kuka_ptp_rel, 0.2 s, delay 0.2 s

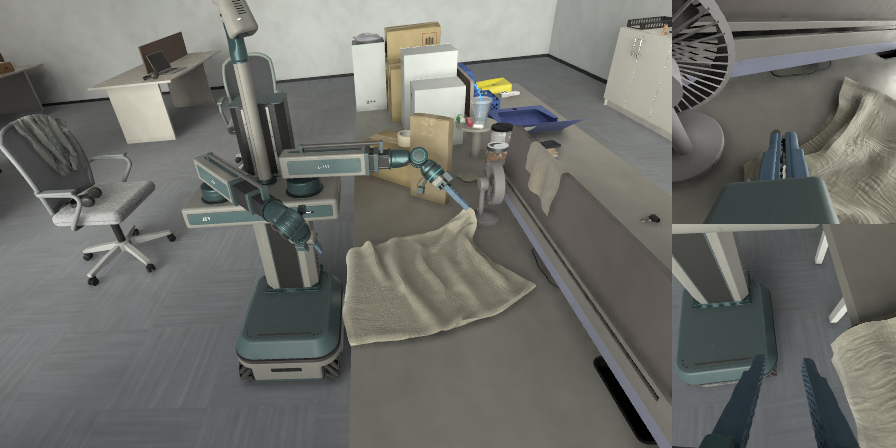R joints -41 91 62 29 -110 58, 335 221 58, -56 12 -82, 21 98 0, 37. L joints 86 12 21 39 -49 -28, 208 751 113, 52 62 -59, 85 -42 31, 3. Torso joints 514. Camera 1442 432 848, -84 -9 -53, -5 99 -10

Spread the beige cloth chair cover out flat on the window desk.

R: PTP_REL {A1 -1.09, A2 -0.2, A3 -0.2, A4 0.33, A5 0.54, A6 1.01}
L: PTP_REL {A1 -0.13, A2 0.4, A3 0.3, A4 9.67, A5 3.12, A6 -5.26}
L: GRIP(0.0)
